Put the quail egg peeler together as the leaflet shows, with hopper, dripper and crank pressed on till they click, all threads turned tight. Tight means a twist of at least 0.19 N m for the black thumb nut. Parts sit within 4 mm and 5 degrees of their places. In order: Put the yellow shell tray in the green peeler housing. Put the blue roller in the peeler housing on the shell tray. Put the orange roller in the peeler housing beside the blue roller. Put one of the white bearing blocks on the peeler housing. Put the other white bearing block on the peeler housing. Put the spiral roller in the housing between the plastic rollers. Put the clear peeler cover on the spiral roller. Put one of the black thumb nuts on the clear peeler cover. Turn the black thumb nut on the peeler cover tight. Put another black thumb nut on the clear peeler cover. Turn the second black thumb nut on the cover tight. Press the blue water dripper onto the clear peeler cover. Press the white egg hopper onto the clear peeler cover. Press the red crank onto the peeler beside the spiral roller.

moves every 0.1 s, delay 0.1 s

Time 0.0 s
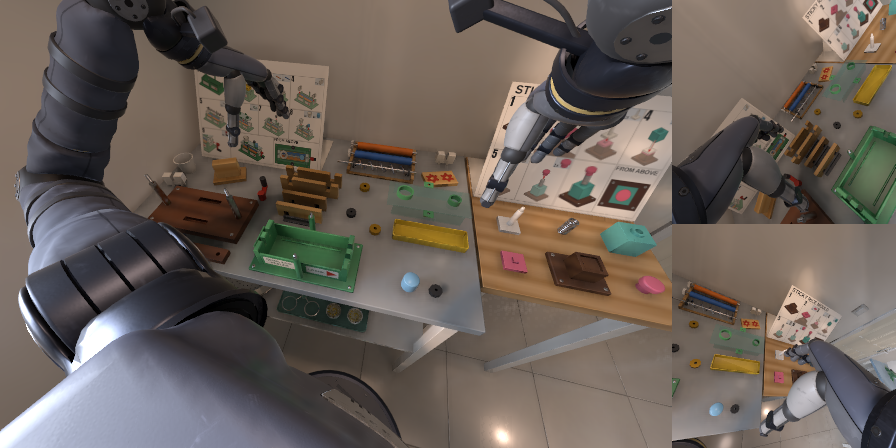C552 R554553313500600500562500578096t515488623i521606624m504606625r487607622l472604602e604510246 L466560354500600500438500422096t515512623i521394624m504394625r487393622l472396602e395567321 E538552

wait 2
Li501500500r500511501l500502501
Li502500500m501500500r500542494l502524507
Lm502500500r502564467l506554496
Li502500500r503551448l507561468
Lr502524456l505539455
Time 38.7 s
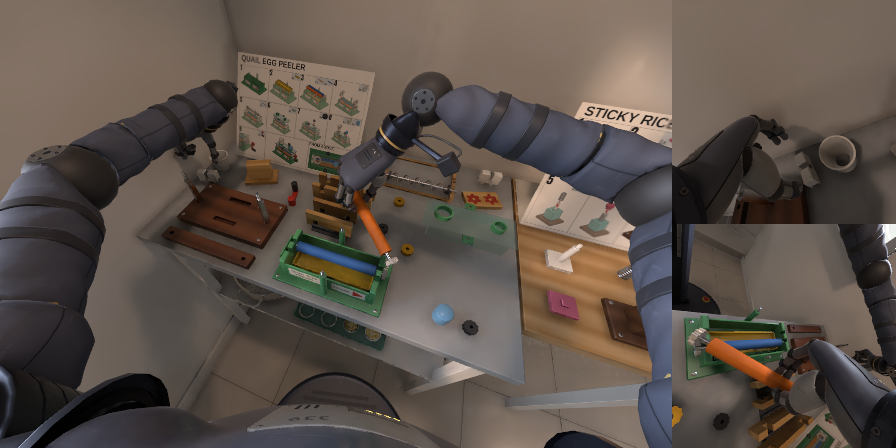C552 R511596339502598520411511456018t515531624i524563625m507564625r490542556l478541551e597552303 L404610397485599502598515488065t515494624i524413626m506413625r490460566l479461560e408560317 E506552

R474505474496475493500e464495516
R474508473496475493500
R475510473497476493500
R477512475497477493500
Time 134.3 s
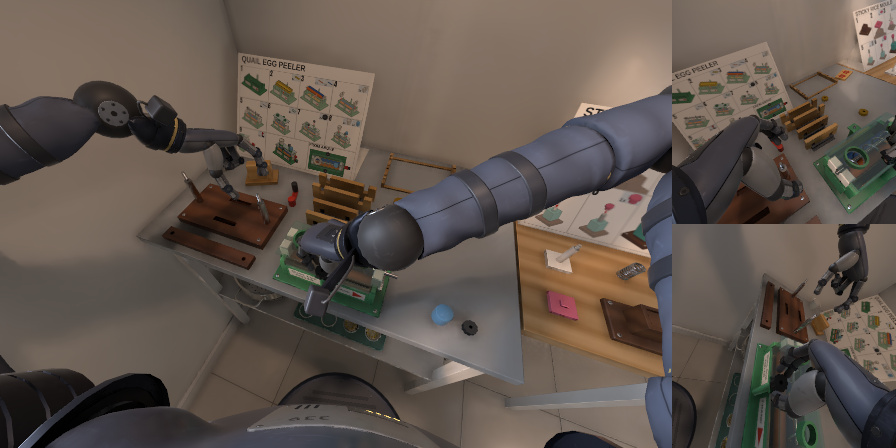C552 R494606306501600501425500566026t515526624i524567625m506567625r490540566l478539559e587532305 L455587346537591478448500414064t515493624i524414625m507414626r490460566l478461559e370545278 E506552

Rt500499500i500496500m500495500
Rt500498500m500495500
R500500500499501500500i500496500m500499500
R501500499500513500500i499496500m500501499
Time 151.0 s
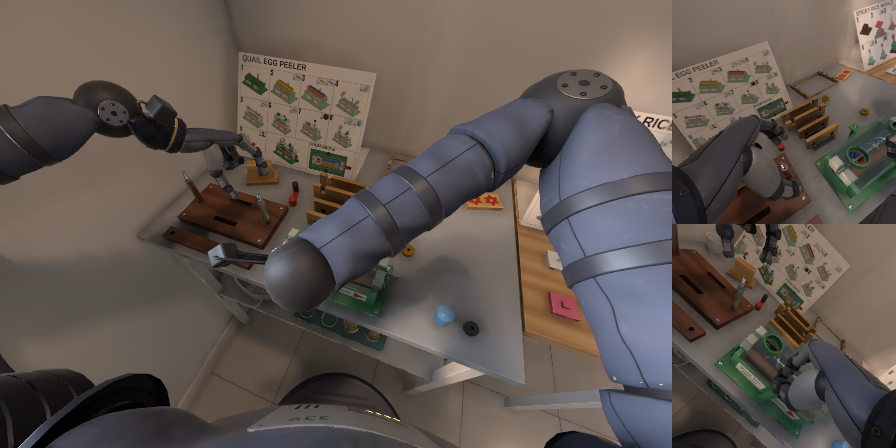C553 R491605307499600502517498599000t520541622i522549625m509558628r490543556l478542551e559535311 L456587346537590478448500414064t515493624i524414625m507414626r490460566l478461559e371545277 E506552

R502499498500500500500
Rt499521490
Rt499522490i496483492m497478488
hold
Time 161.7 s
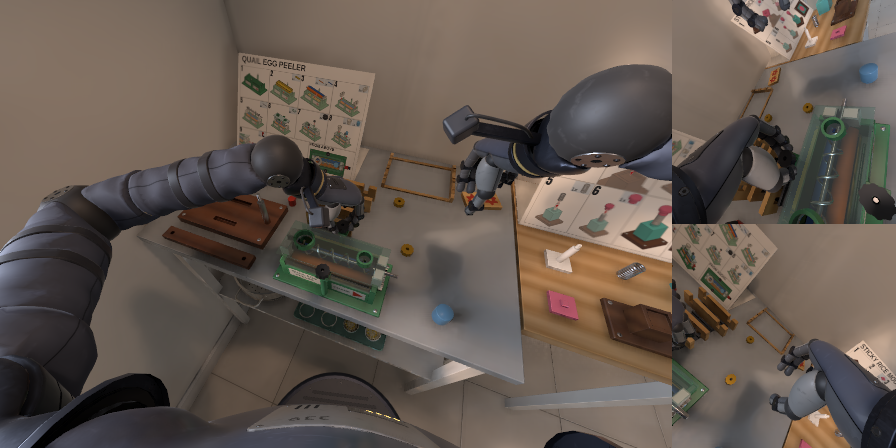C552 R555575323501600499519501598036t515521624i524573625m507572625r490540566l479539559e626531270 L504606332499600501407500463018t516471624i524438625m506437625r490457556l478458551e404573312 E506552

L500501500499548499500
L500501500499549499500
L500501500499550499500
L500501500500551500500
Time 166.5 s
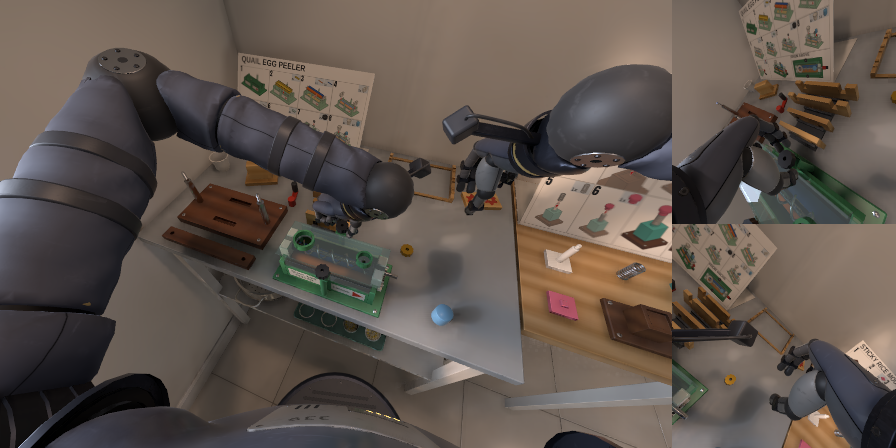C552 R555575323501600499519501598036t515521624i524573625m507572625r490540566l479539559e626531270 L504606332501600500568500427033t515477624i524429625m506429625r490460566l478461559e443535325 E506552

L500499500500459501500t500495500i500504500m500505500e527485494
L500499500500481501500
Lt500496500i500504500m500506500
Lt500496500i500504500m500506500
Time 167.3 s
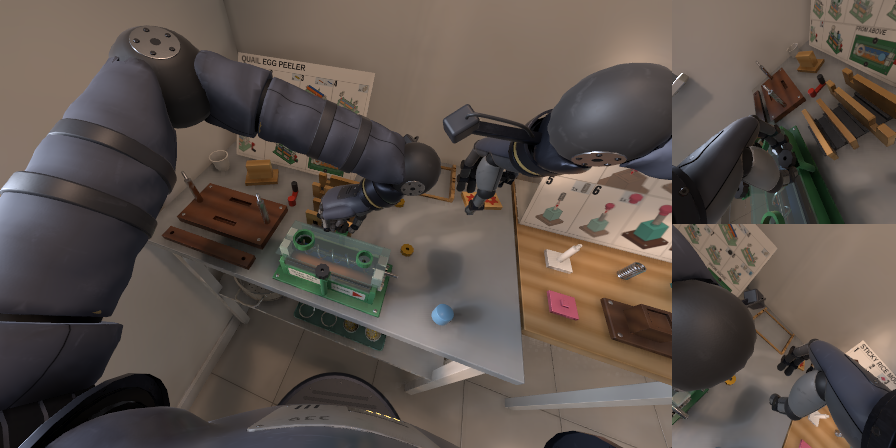C552 R555575323501600499519501598036t515521624i524573625m507572625r490540566l479539559e626530270 L503606332499600500593501463023t515474625i524436625m507436626r490460566l478461559e455529323 E506552

L500500499500549500500t500493499i500502499m500506498r500500499e478485498
L500500499500554500500t501488497i499504498m500508497r500500497l501500498
L501499500500554500500t501484496i499507498m499509497
L500499500500554500500r500500497l501500497e457491494
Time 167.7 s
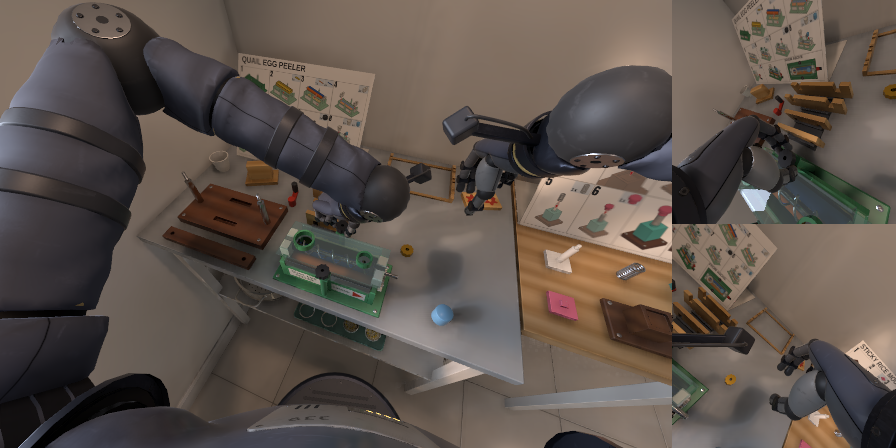C552 R555575323501600499519501598036t515521624i524573625m507572625r490540566l479539559e626531270 L504606332500600500545500411020t516472624i524437625m507437626r490460564l479461558e446525322 E506552

L500499500500554500500t500486496r500500497
L500499499500553500500t499486496r500500497l500500498e449498490
L500500499500553499500r500500497l500500498e450497486
L500500499500554499500
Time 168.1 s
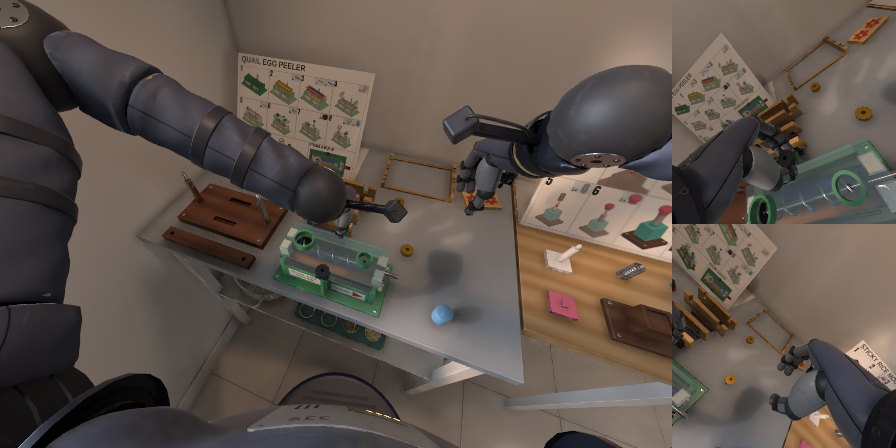C552 R555575323501600499519501598036t515521624i524573625m507572625r490540566l479539559e626531270 L504606332499600500468500405019t517472624i524437625m505438626r490460561l479460555e426523319 E506552

L500499499500547500500r500499497l500499498
L500499500499536500500
L500500500499528499500t498487496r500499498l500499498e497485492
L500500499499526499500e509474492
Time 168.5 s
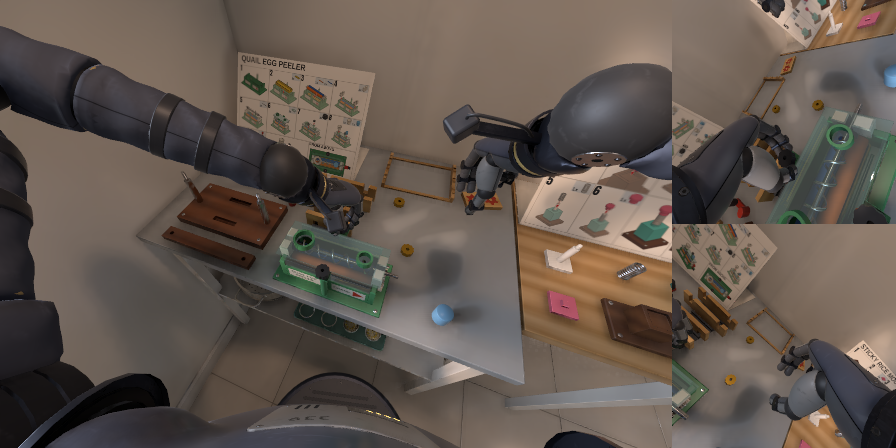C552 R555575323501600499519501598036t515521624i524573625m507572625r490540566l479539559e626530270 L504606332499600500418500443019t516472624i524437625m505438626r490459558l479460553e413520313 E506552

L499499499499524500500r499499498l500499498e512478494
L500499501500521500500e499501500
L500499501500519500500
L499499500500519500500
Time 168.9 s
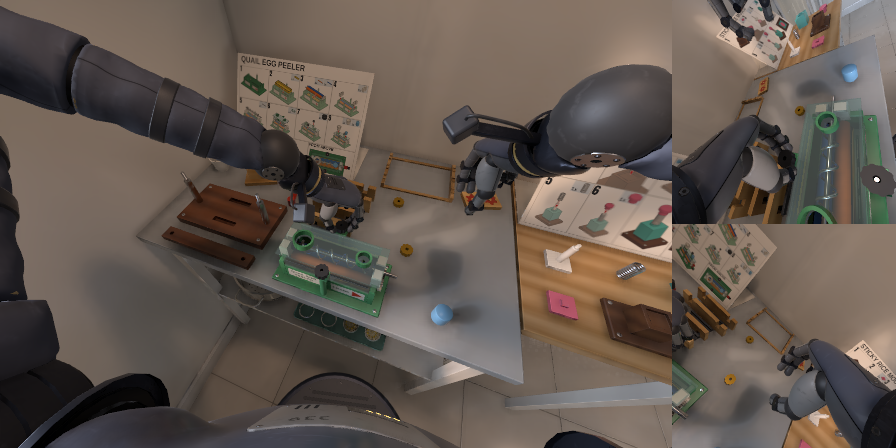C552 R555575323501600499519501598036t515521624i524573625m507572625r490540566l479539559e626531270 L503606332500600500403500474019t515472624i524438625m505438626r490458556l478458551e414514312 E506552

R499500500 L499500500500520500500
L500500500500521500500
L500499500500529500500
L499499500500538500500e505536511
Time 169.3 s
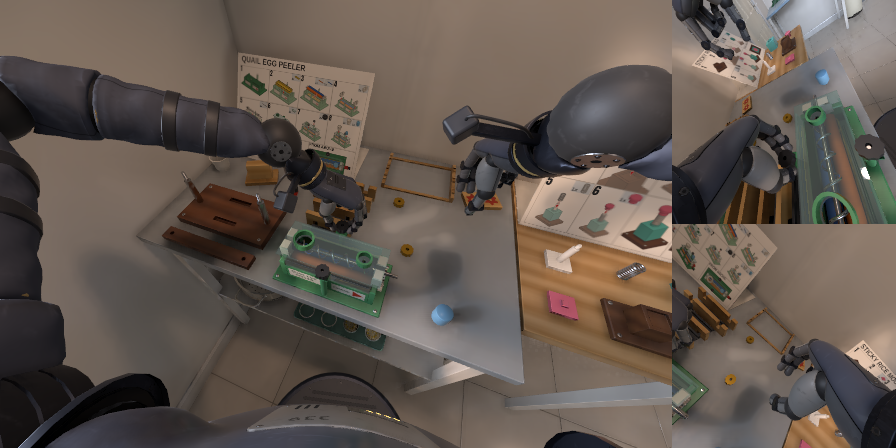C552 R555575323501600499519501598036t515521624i524573625m507572625r490540566l479539559e626531270 L504606332500600500400500505019t516472624i524437625m505438626r490458556l478458551e408529315 E506552

L499500500500544500500
L500500500500550500500e530523516
L500499500500553500500
L500499500500554500500e545510515
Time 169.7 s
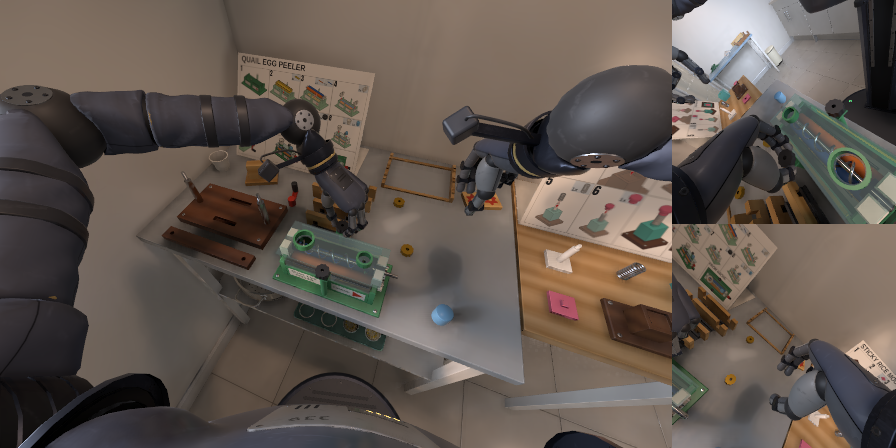C552 R555575323501600499519501598036t515521624i524573625m507572625r490540566l479539559e626531270 L504606332500600500425500567019t516471624i524437625m505438626r490458556l478458551e415542320 E506552

L500500500500555500500
L500499500501555501500e549502509
L500499500501554501500
L500499500501554501500t498488497m501509496r500499500e545496503
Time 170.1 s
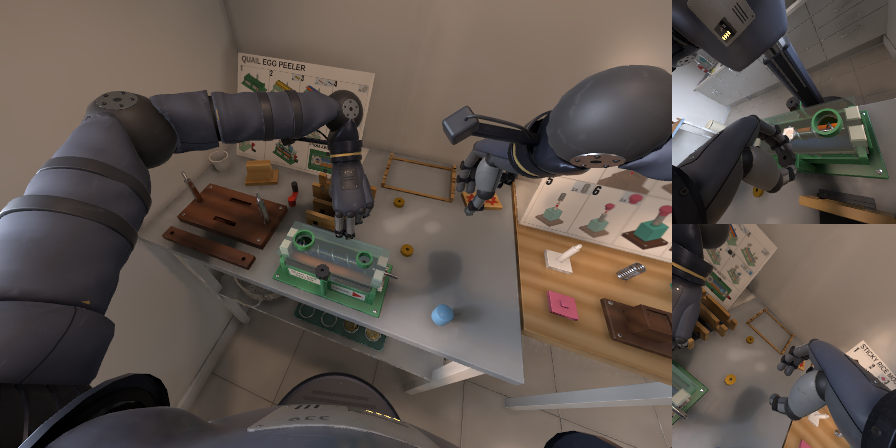C552 R555575323501600499519501598036t515521624i524573625m507572625r490540566l479539559e626531270 L503606332501600499496501600019t516472624i524437625m505438626r490458556l478458551e434546325 E506552

L500499500501544501500
L500499500501523501500
L500499500501507501500
hold
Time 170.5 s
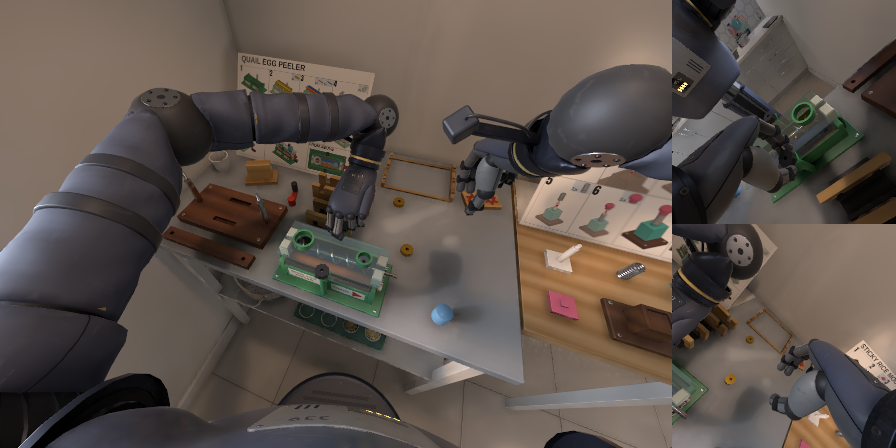C552 R555575323501600499519501598036t515521624i524573625m507572625r490540566l479539559e626531270 L503606332500600499545501589019t515472624i524437625m507438626r490457556l478458551e447545326 E506552

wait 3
L500499501
L500498501
hold
hold
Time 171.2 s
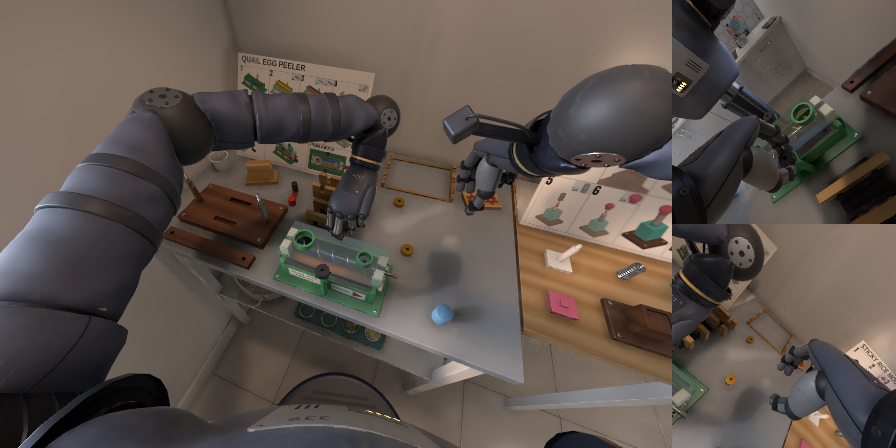C552 R555575323501600499519501598036t515521624i524573625m507572625r490540566l479539559e626531270 L504606332500600499545501589020t515472624i524437625m507437626r490457556l478458551e447545326 E506552

Lt499493498i499503499m500505498
Lt500499500i500501500m500501500
Lt500501500i500499500m500499500
L500499500500497500500t500503500i500498500m500498500
L500500500500478500500t500504500i500497500m500497500e486500500
L500500500500457500500t500506500i500494500m500492499r500501502l500501501
L499500501500448500500t500503500m500494499r500500504l500501504e458501497
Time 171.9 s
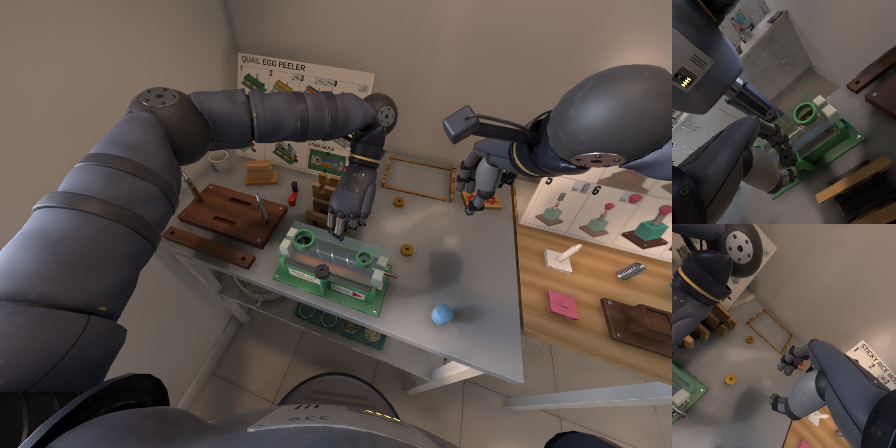C552 R555575323501600499519501598036t515521624i524573625m507572625r490540566l479539559e626531270 L504606332500600500533500594025t515475624i524434626m507434627r490457556l478458551e445545326 E506552

L498500500500446499500t500501500i499496500r500501503l500501503
L499500499500445499500r500501506l501501505e452496492
L500500499500445500500m499500500
L500500499500446500500r500501505l500500503e454489485
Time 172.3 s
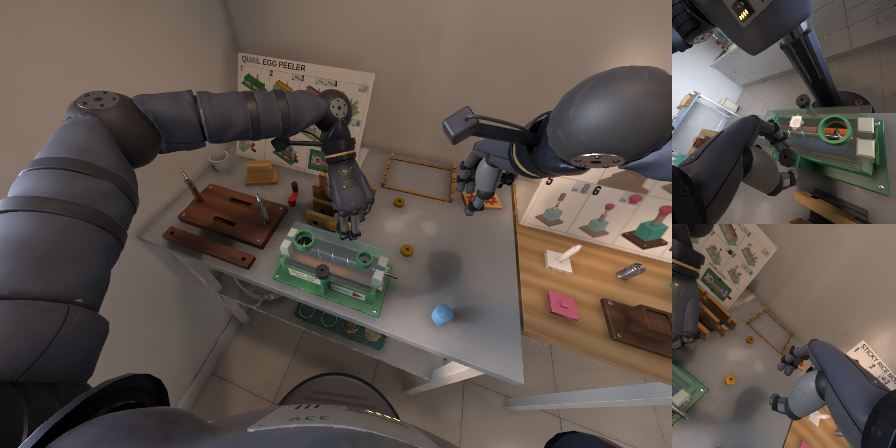C552 R555575323501600499519501598036t515521624i524573625m507572625r490540566l479539559e626531270 L504606332500600500456500590034t515478624i524429626m507429626r490459560l478460555e427545324 E506552

L500500499500446499500l500500502
L499500499500449499500l500500502e467476483
L500499499500453499500m500501500r500500501e482464485
L500499499500463499500e494458487
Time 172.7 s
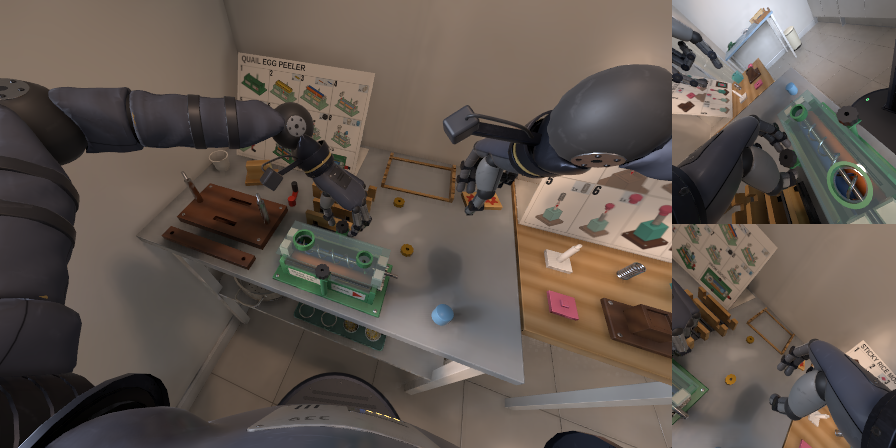C552 R555575323501600499519501598036t515521624i524573625m507572625r490540566l479539559e626530270 L504606332499600500409499541034t515477624i523429626m506429626r490460565l478460558e410538317 E506552

L501500499500476499500l501501501
L501500500501484499500
L500500500500486500500
L499500500500486500500
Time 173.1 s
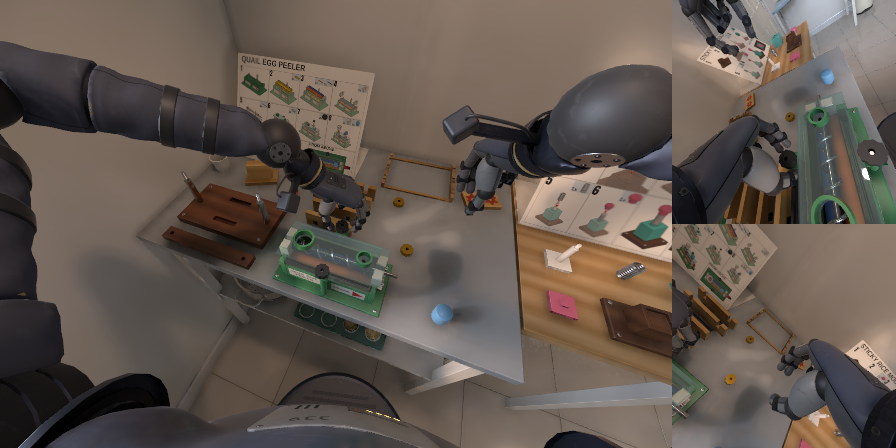C552 R555575323501600499519501598036t515521624i524573625m507572625r490540566l479539559e626531270 L504606332500600500400500494033t515477624i523429626m506429626r490460566l479461560e410524314 E506552

L500500499500486500500
L500499499500487500500
L500499500500487500500
L500500499500484501500e514484496
